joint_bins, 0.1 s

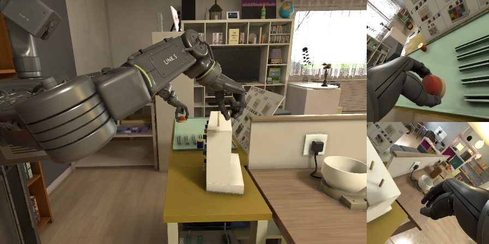R joints 104 60 -83 103 70 -75 45, 583 -281 1062, 14 0 -99, 99 -3 14, 6, tips 12 30 105, 20 48 105, 5 48 105, -8 34 56, -17 33 50. L joints 106 54 -122 76 77 -44 45, 647 399 874, 1 1 -100, -97 -24 -1, 40, tips 13 -7 105, 20 -59 106, 5 -60 105, -9 -35 48, -18 -35 43. Torso joints 625. Base. Camera 308 -769 1200, 27 92 -27, 96 -29 -2

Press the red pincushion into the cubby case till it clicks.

128 128 128 128 128 128 128 18 128 128 128 128 128 128 128 128 128 128 128 128 128 128 128 136 125 127 138 126 120 139 79 128 128 128 128 128 128 128 128 128 128 128 128 128 128 128 128 128 128 128
